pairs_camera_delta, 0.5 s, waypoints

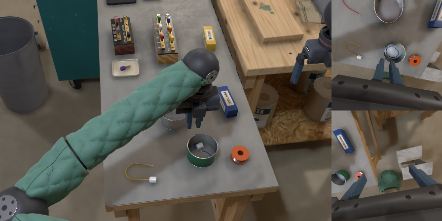R 417 -94 1052, -1 64 77, 99 -10 10, 110. L 76 35 1034, -2 65 76, 99 -9 10, 14. Camera 970, 2 -64 -77

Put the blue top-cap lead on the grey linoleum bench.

R: position x=+1 y=+0 z=+0 rotation rx=+0.1 ry=-0.1 rz=+0.1 | L: position x=+35 y=+4 z=+14 rotation rx=+0.4 ry=-0.1 rz=+0.0
